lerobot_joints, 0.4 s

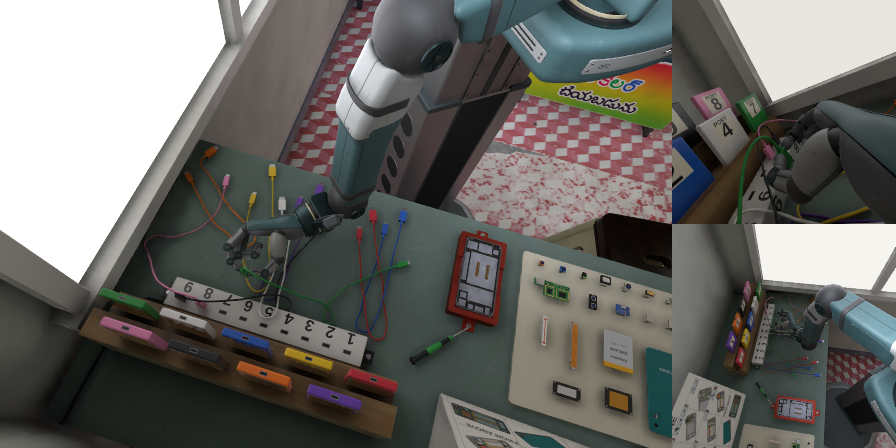R joints 83 93 85 -78 73, 168 -606 875, 66 -68 -32, -68 -72 12, 4, tips 19 34 106, 19 60 108, 6 46 61. Torso joints 842. Base. Camera 447 -595 1599, -39 22 -89, 36 93 7
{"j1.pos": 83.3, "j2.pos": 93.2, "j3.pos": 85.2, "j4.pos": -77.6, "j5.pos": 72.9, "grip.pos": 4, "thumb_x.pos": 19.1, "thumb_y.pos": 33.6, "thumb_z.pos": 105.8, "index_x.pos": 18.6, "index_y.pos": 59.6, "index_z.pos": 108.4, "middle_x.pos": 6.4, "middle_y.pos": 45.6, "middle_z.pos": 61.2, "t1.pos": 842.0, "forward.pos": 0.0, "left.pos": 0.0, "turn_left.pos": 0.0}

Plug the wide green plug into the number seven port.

{"j1.pos": 82.6, "j2.pos": 94.6, "j3.pos": 81.4, "j4.pos": -75.7, "j5.pos": 73.2, "grip.pos": 0, "thumb_x.pos": 19.5, "thumb_y.pos": 41.4, "thumb_z.pos": 101.0, "index_x.pos": 20.1, "index_y.pos": 50.2, "index_z.pos": 103.2, "middle_x.pos": 6.4, "middle_y.pos": 45.5, "middle_z.pos": 61.6, "t1.pos": 842.0, "forward.pos": 0.1, "left.pos": 0.0, "turn_left.pos": 0.0}
